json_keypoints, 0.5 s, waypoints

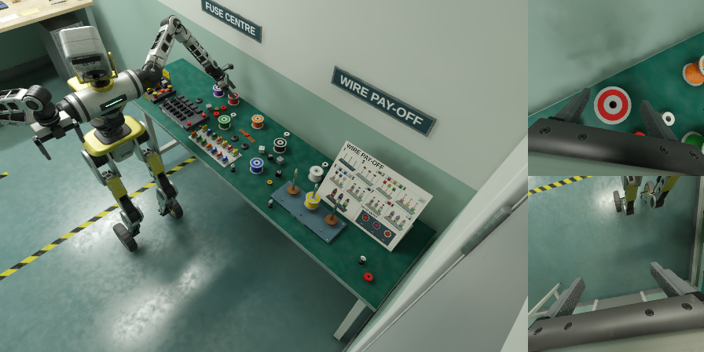R 297 -274 437, 0 0 -100, 0 100 0, 110. L 84 693 78, 37 44 -82, 76 -65 0, 84. Base. Camera 1350 -417 1315, -43 48 -77, 71 70 4
{"right": {"points": [296.4, -273.7, 556.7, 296.4, -338.7, 436.7, 296.6, -208.7, 436.7]}, "left": {"points": [39.1, 640.4, 175.9, 123.4, 659.3, 77.8, 44.8, 726.8, 78.0]}, "base": [0.0, 0.0, 0.000]}

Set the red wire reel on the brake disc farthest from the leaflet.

{"right": {"points": [296.3, -273.7, 556.7, 296.4, -338.7, 436.7, 296.5, -208.7, 436.7]}, "left": {"points": [39.7, 642.5, 144.9, 123.8, 660.9, 46.6, 44.7, 727.7, 46.0]}}
